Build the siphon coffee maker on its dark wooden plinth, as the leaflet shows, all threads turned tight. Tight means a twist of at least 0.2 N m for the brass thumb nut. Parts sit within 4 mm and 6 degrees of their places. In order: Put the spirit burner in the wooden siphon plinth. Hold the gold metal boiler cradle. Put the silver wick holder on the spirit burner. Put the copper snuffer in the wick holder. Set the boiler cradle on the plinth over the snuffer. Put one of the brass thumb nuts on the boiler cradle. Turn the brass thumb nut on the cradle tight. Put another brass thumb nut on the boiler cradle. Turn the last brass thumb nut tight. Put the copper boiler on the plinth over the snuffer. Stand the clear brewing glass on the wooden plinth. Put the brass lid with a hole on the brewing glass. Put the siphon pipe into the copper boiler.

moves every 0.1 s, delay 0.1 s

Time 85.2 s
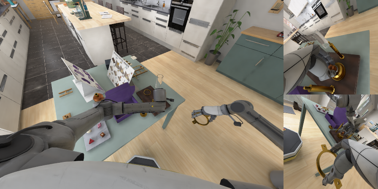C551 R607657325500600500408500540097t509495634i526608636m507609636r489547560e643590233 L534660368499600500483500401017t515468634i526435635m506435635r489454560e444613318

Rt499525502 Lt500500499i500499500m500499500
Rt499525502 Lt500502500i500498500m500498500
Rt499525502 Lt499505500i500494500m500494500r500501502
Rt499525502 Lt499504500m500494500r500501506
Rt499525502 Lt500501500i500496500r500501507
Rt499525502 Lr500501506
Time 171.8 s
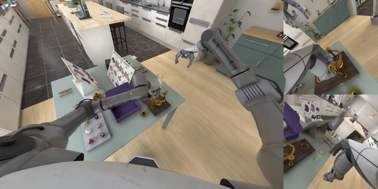C551 R574596405500600500425500567074t511506634i525596636m507596635r489543572e612569307 L521636358500600499418499442019t516467634i526432635m506431635r489453560e421612316

L500505498t500481494
L499505498t500481494
L499505499t500481494
L499505499t500481494
L499504499t500481494
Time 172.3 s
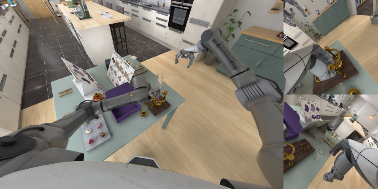C551 R574596405500600500425500567074t511506634i525596636m507596635r489543572e612569307 L521639358500600499418499442019t516467634i526433635m506432634r489453560e421613314

L499504499t500481494
L499499500t500481494
L499499499t500481494
Lt500481494
Lt500481494
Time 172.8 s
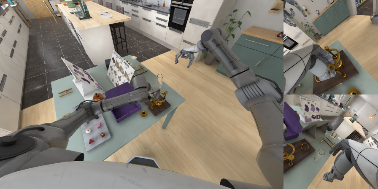C551 R574596405500600500425500567074t511506634i525596636m507596635r489543572e612569307 L521639358500600499418500442019t516467634i526433635m506432634r489453560e421613314

Lt500481494
L500500499t499481494
Lt499481494
L499496499t499481494
L499492499t499481493
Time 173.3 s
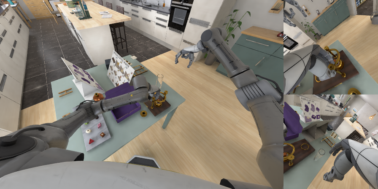C551 R574596405500600500425500567074t511506634i525596636m507596635r489543572e612569307 L521639358500600499418499442019t516467634i526433635m506432634r489453560e421613314

L499490500t499481494
L499491499t499481494i498507498
L499494499t499481494
L500497499t499481494
Lt499481494
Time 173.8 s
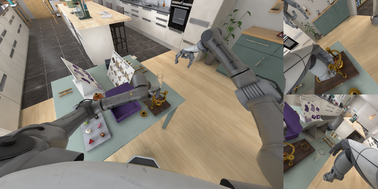C551 R574596405500600500425500567074t511506634i525596636m507596635r489543572e612569307 L521636358500600499418499442019t516467634i525432635m506432634r489453560e421612315

Lt499481494
Lt499481494
L500501499t499481494
L500503499t499481494
L500505499t499481494
L500505499t499481494
L500505499t498481494
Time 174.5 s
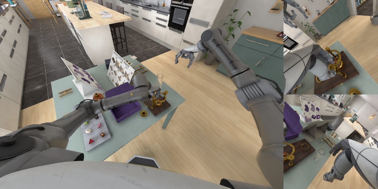C551 R574596405500600500425500567074t511506634i525596636m507596635r489543572e612569307 L521637358500600499418499442019t516467634i525432635m506432634r489453560e421612315

L499505499t498481494
L499505499t498481494
L499504499t498481494
L499504499t498481494m500510496
L499499500t498481494
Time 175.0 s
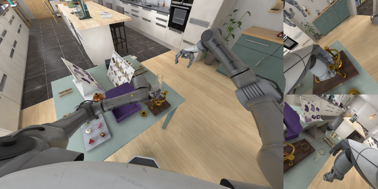C551 R574596405500600500425500567074t511506634i525596636m507596635r489543572e612569308 L521639358500600500418500442019t516467634i525432635m506432634r489453560e421613314

L499499500t498481494
Lt498481494
Lt498481494
Lt498481494
Lt498481494
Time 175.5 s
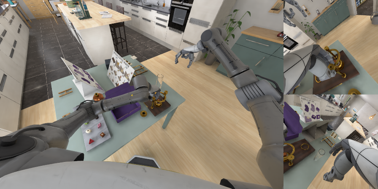C551 R574596405500600500425500567074t511506634i525596636m507596635r489543572e612569307 L521639358500600499418499442019t516467634i525432635m507431634r489453560e421613314

Lt497481494
L499497499t497481494
L499493499t497481494
L499490499t497481494
L499490499t497481494
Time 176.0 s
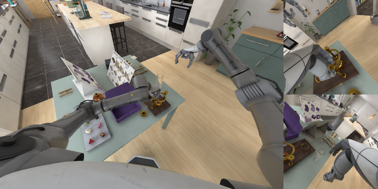C551 R574596405500600500425500567074t511506634i525596636m507596635r489543572e612569307 L521638358500600499418499442019t516467634i525432635m507431634r489453560e421613315

L499493499t497481494
Lt497481494
L500498499t497481494
Lt497481494
Lt497481494
L499501499t497481494
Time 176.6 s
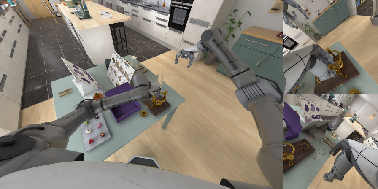C551 R574596405500600500425500567074t511506634i525596636m507596635r489543572e612569307 L521635358500600499418499442019t516467634i525432635m507431634r489453560e421612316

L499503498t497481494
L499505498t497481494
L499505499t497481494
L499505499500500501500t496481494
L499505499t496481493
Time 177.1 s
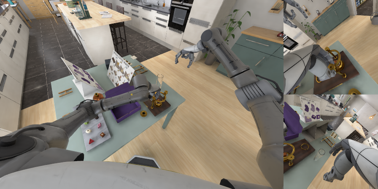C551 R574596405500600500425500567074t511506634i525596636m507596635r489543572e612569307 L521637358500600499418499442019t516467634i525432635m507431634r489453560e421612315

L500505499500500500500t496481493
L500505499t496481493
L499503498t496482494
Lt496481494
L500499498t496482494
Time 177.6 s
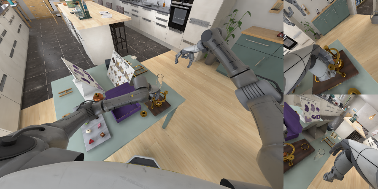C551 R574596405500600500425500567074t511506634i525596636m507596635r489543572e612569307 L521640358499600499418499442019t516467634i525433635m507431634r489453560e421613314

Lt496481494
L500499498500503500500t496481494
L500499498499521500500t496481494
L499499498499543500500t496481494
L498499499499554499500t496481494i500505499
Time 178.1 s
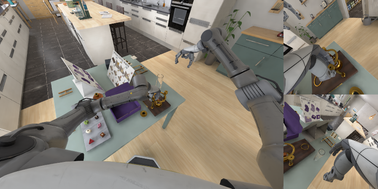C551 R574596405500600500425500567074t511506634i525596636m507596635r489543572e612569307 L521641358498600499408498461019t516467634i525434634m506431634r489453560e420611316

L498499499499556499500t496481494e506457533
L499498500499557499500t495481494
L499498500498557499500t495481494
L500498500498558499500t495481494
L500498500498558499500t496485495i499504499m500508497
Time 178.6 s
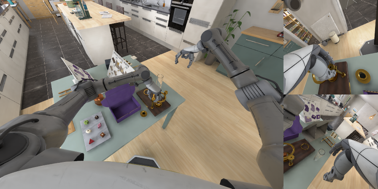C551 R574596405500600500425500567074t511506634i525596636m507596635r489543572e612569307 L520641358499600500419499558019t516467634i526434635m507431634r489453560e424590332

L501498499499558500500t498494498i500501499m500503499
L501498499499555500500t500500499i500499500m500499500
L502498498500536500500t500501500
L503497497501512501500i500499500m500499500
L501498498501482501500i500499500m500498500
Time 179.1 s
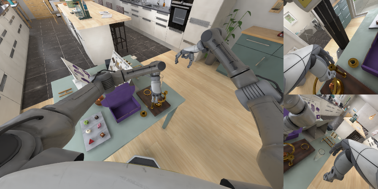C551 R574597405500600500425500567074t511506634i525596636m507596635r489543572e611569307 L521641358500600499489501599023t515470634i526432635m507430634r489453560e448580338

L499499499501458501500t500501500i500498500m500497500
L497500499500446500500t499504499i500493500m500494500r500501503
L497499499500443500500t499505500r500501505
L498499499500442499500i499495500m500497501r500501506
L499499499501442499500t500501501r500501506
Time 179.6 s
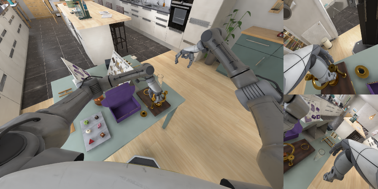C551 R574596405500600500425500567074t511506634i525596636m507596635r489543572e612569307 L522640358498600500421499561034t514475634i526425635m507424635r489454564e431587335

L498500499501443499500r500501505
L499500498501443499500r500502504
L499499498501443499500e495543468
L500499498502442499500
L500499499502442500500
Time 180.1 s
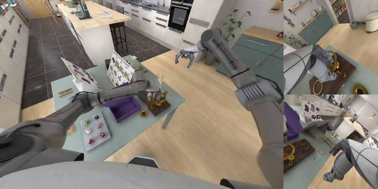C551 R574596405500600500425500567074t511506634i525596636m507596635r489543572e612569307 L521640358499600498407498462036t514475635i525424635m507424635r489457571e417603322

L500499499502442500500t500497500m500502500
L500499499502442501500t501494500i500504501m500505500
L500499498502445501500t501494500m500505500
L500499498502463501500t501494500i500505500m500505500
Lt501495500i500506500m500505500
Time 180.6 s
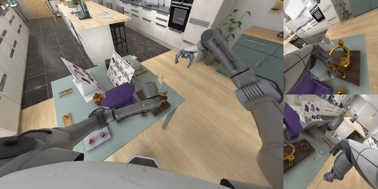C551 R574596405500600500425500567074t511506634i525596636m507596635r489543572e611569307 L521640358501600499482499402026t515470635i525427636m507429635r489457571e436622307

Lt500498500i500507500m500501500
L497499499500499501500t500500499i500506499m500500499
Lt500497499i500502499m500502499
Lt501490497i499505498m500506498r500500499
L499499499500503500500t502482495i499509497m500509497r500500497
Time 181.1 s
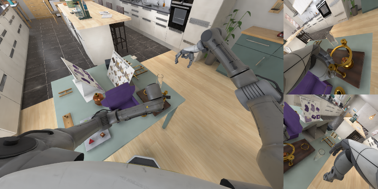C551 R574596405500600500425500567074t511506634i525596636m507596635r489543572e611569307 L521640358500600499488499401022t515469634i526432636m507430635r489457571e441623305

L499499499500520500500t502478493i498512496m500511496
L499499500500540500500t502479493r500500497e459484517
L499499500500551499500t502479493i498510497r500500497
L499499500499554499500t502478493r500500497
L499499500499554499500t502478493m499509497r500499497
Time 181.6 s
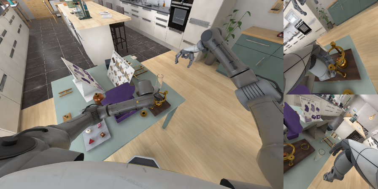C551 R574596405500600500425500567074t511506634i525596636m507596635r489543572e612569308 L521640358498600500436499423019t516467634i526434635m507432635r489457566e428617311

L499499500499554498500t502478493r500499497
L500499500499553498500t502478493r500499497
L500499500499553499500t502478493r500499497
L500499500498553499500t502478493e516460530
L501499500498553499500t502478493r500499499
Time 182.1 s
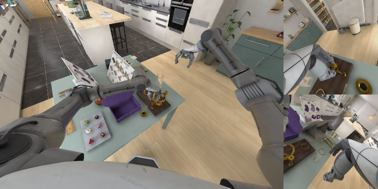C551 R574596405500600500425500567074t511506634i525596636m507596635r489543572e612569308 L521640358498600501401498511019t516467634i526434635m506432635r489455561e417595327

L501498500498554499500t502478493r500498499
L502498499499554499500t502478493
L502499499499554500500t502478493
L502498499499554500500t502482495i498508498m500506498
L502498498499554500500t501493498i499503499m500503499
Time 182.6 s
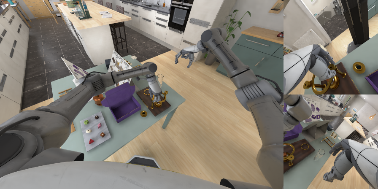C551 R574596405500600500425500567074t511506634i525596636m507596635r489543572e612569307 L521641358500600500453500588019t516467634i526434635m506432635r489453560e436582337

L502499497500552501500t500501500i500500499m500500499e557480504
L502499498500535501500i500500499m500499500e540481503
L500498499500512501500t500500499i500499500
L498498499500483501500t500500499m500498500e489498501
L497499499500460501500t500502500i500498500m500497500
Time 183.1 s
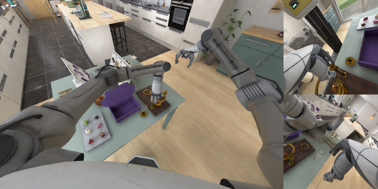C551 R574596405500600500425500567074t511506634i525596636m507596635r489543572e611569307 L521640358500600500507500600023t515470634i526431635m506431635r489453560e454574340

L497500499500449500500t499505500i500493500m500494500r500502503
L498500499500447499500t499506500i499491500m500494500r500503506
L499499500501446499500t499504500i499494500r500503507
L499499499501445499500t500501500i500498500r500501506
L498499499500446499500m501499500r500500505e454519483
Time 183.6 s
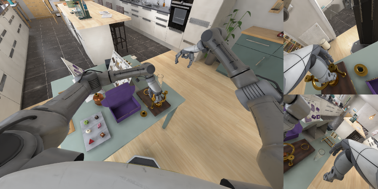C551 R574596405500600500425500567074t511506634i525596636m507596635r489543572e612569307 L521640358498600500425498566037t514476634i525423635m506424635r489456567e431580338

L498499499500446499500i500501500
L499499498501446499500r500500502e472529477
L500499497501447498500
L500500498502447498500
L500500499502446499500
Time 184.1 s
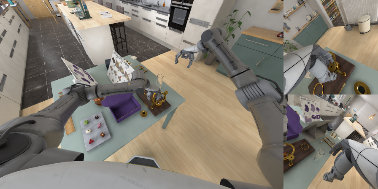C551 R574596405500600500425500567074t511506634i525596636m507596635r489543572e612569307 L521640359499600499403498475036t514476634i525424635m507423635r489456571e414593328

L500499498502445500500
L500499498501446500500t500499500i500502500m500501500
L501499499501446501500t501496500i500505500m500505500
L500500499502448501500i500505500
L500499498502465501500t501496500i500505500m500505500
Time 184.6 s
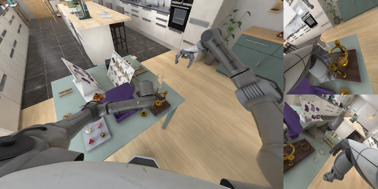C551 R574596405500600500425500567074t511506634i525596636m507596635r489543572e612569307 L521640359501600498467499406031t515473634i525427636m507426635r489456571e427614314

Lt501496500i500505500m500505500
Li500505500m500505500
Lt501496500i500506500m500505500
L499499499500500501500t500501500i500500499m500502500
Lt500493499i499504499m499502499
